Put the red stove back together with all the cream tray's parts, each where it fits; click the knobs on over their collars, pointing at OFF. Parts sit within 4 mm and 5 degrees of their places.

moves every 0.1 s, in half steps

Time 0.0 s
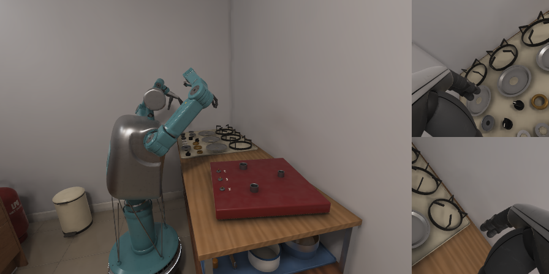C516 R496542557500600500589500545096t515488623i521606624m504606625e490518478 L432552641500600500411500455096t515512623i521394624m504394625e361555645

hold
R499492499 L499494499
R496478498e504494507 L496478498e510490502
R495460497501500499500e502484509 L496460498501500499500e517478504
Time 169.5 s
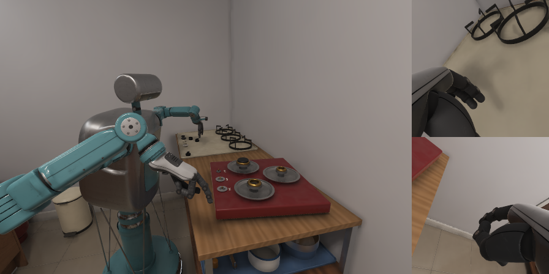C516 R480574356500600500597500477000t532578595i529610621m505540564e395556336 L479602607500600499489499401065t515493625i521413626m504413625e409555606

L449514596501468501500
L449514596503468500500
L449514596501468499500e461504492
L448514595500468500500e469506493
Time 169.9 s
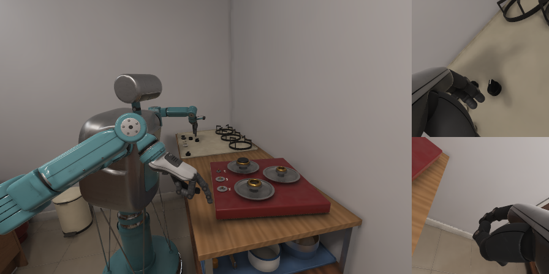C516 R480574356500600500597500477000t532578595i529610621m505540564e395556336 L468605628500600499513499401065t515493625i521413626m504413625e399554605

L448514595500468500500e476504494
L445516595503468500500
L444518593503468500500
L445520592503468500500
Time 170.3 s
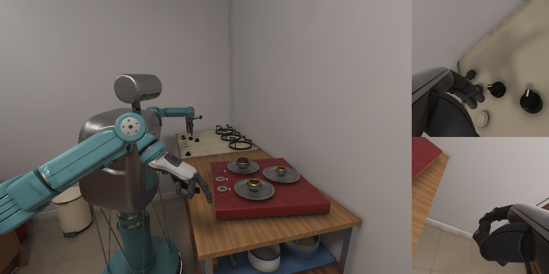C516 R480574356500600500597500477000t532578595i529610621m505540564e395556336 L456608648500600499537500407065t515493625i521413626m504413625e395555604

L445520592500468500500
L445522592500468500500
L446524589503468500500e524508506
L449524584503470500500e531512507
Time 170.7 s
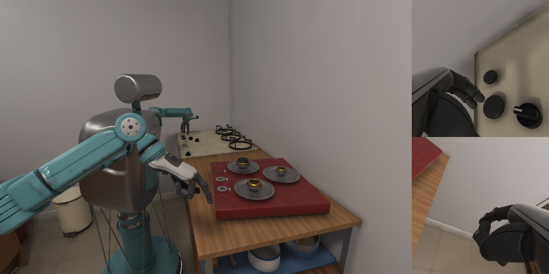C516 R480574356500600500597500477000t532578595i529610621m505540564e395557336 L444613668500600499558499419065t515493625i521413626m504413625e398555605

L459520569503476500500
L472516549503484500500
L486510526503492500500
hold
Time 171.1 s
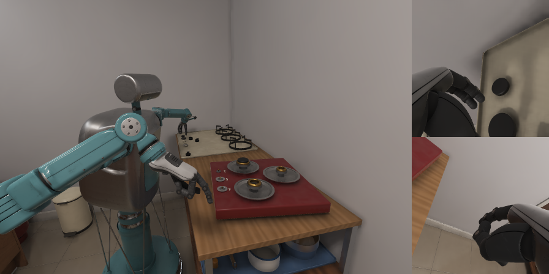C516 R480574356500600500597500477000t532578595i529610621m505540564e395556336 L438616677500600500566500425065t515493625i521413626m504413625e404556606

hold
hold
L499518499t500497500i500502500m500503500
L497534500499500501500t500495500i500504500m500504500
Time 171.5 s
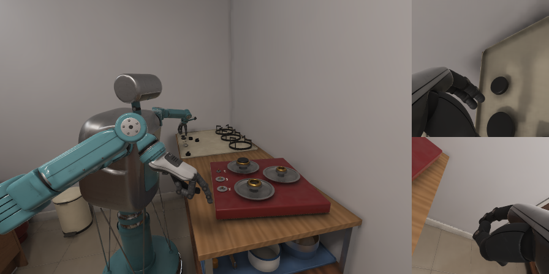C516 R480574356500600500597500477000t532578595i529610621m505540564e395556336 L438619677500600500566500425062t515492625i521414626m504415625e404556606

L497538500m500504500
L499534499i500501500m500501500
L499528499t500493500i500504500m500503500
L500522500t500499500i500501500m500501500
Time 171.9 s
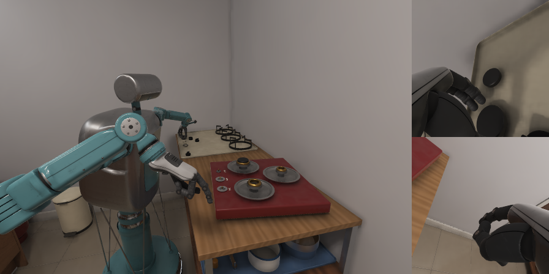C516 R480574356500600500597500477000t532578595i529610621m505540564e395556336 L438626676500600500566500425052t515486625i521418626m504418625e406557606

L500512500t500501500
L500504500
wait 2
Lt500497500i500503500m500503500
Lt500495500i500505500m500505500
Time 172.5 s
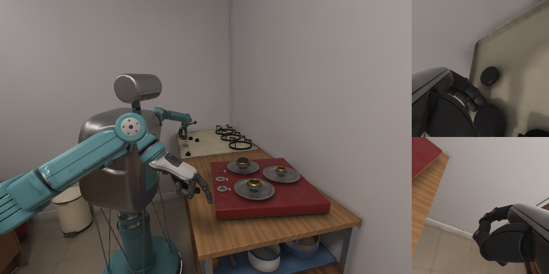C516 R480574356500600500597500477000t532578595i529610621m505540564e395556336 L438627676500600500566500425052t515487625i521420626m504420625e406557606

Li500505500
Lt500496500i500505500m500505500
Lt500496500i500506500m500505500
Lt500501500i500501500m500505500
Lt500498500i500502500m499500500
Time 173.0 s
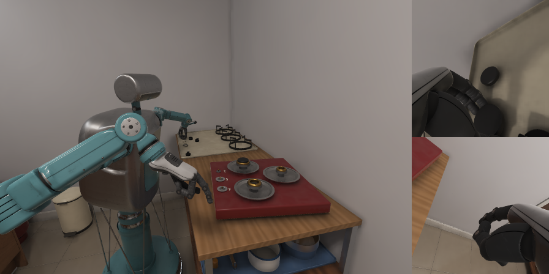C516 R480574356500600500597500477000t532578595i529610621m505540564e395556336 L438627676500600500566500425044t515484625i521424626m504426625e406557606

Lt500492499i500505499m500501500
Lt501485497i500509498m500502499
Lt501484497i500510498m501504499
L501496499t501484497i499511498m500505499
L503470495500502500500
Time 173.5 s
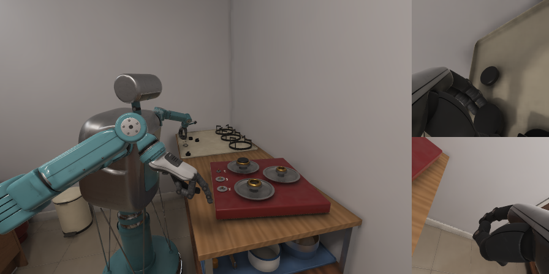C516 R480574356500600500597500477000t532578595i529610621m505540564e395556336 L438627676500600500566500425041t515482624i522425625m504426625e406557606

L509444486500506500500
L523432463500514500500
L539432438500520500500
L550442423500526500500e462498491
